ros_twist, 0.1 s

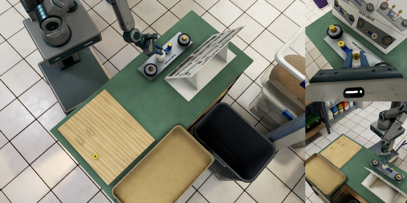R 452 443 89, 34 61 -72, 87 -50 -1, 22. Base. Camera 1082 -72 1486, -27 21 -94, 53 84 4

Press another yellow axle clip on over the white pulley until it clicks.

twist: {linear: {x: 0.000, y: 0.001, z: -0.022}, angular: {x: 0.00, y: 0.00, z: 0.00}}
gripper: {position: 0.001}
cmd_vel: {linear: {x: 0.000, y: 0.000}, angular: {z: 0.00}}
